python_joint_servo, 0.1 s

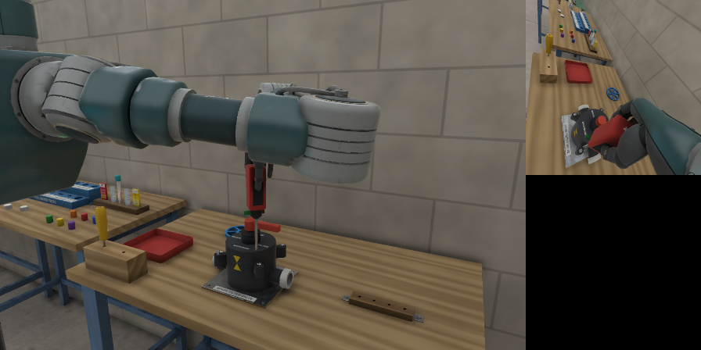R joints 59 76 -57 122 88 -60 -2, 451 -200 313, -4 2 -100, 70 72 -1, 37, tips 15 19 124, 21 70 126, 4 71 125, -12 65 122, -28 66 109. Torso joints 841. Base. Camera -266 -640 538, 84 49 -24, 50 -87 -1
arm.servo_j([1.021, 1.324, -0.994, 2.134, 1.539, -1.041, -0.028])
arm.gripper.move(0.037)
arm.move_thumb(0.015, 0.019, 0.124)
arm.move_index(0.021, 0.070, 0.126)
arm.move_middle(0.004, 0.071, 0.125)
arm.move_ring(-0.012, 0.065, 0.122)
arm.move_little(-0.028, 0.066, 0.109)
torso.move(0.841)
base.move(0.000, 0.000, 0.000)

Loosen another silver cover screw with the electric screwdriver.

arm.servo_j([0.982, 1.338, -1.009, 2.117, 1.530, -1.001, -0.066])
arm.gripper.move(0.021)
arm.move_thumb(0.016, 0.042, 0.119)
arm.move_index(0.020, 0.057, 0.123)
arm.move_middle(0.004, 0.064, 0.123)
arm.move_ring(-0.012, 0.063, 0.121)
